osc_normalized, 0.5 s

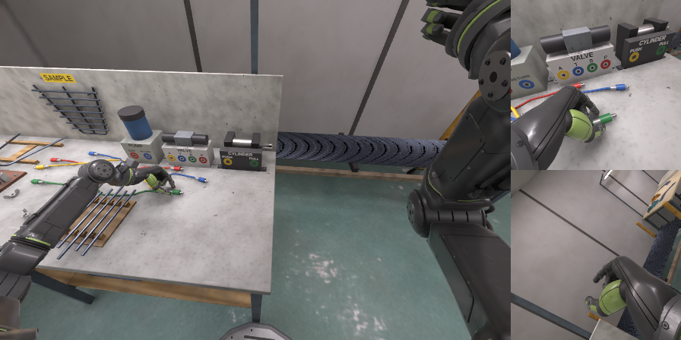R 492 -182 562, 84 52 13, 52 -85 2, 18, tips 15 24 124, 15 70 125, 6 44 75, -10 40 66, -21 39 59. L 525 370 29, -4 -50 -87, -100 0 5, 10, tips 15 -30 125, 15 -65 126, 6 -44 74, -10 -40 66, -21 -39 60. Base. Camera 105 10 552, 72 7 -69, 10 -99 0

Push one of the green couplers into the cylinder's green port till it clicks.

[0.002, 0.001, 0.000, 0.000, 0.000, 0.000, 0.63, 0.000, 0.000, 0.000, 0.000, 0.000, 0.000, 0.000, 0.000, 0.000, 0.000, 0.000, 0.000, 0.000, 0.000, 0.000, 0.000, -0.007, -0.083, 0.000, 0.000, 0.000, 1.00, 0.000, -0.014, -0.002, 0.007, 0.031, 0.001, 0.000, 0.000, 0.000, 0.000, 0.000, 0.000, 0.000, 0.000, 0.000, 0.000, 0.000, 0.000]
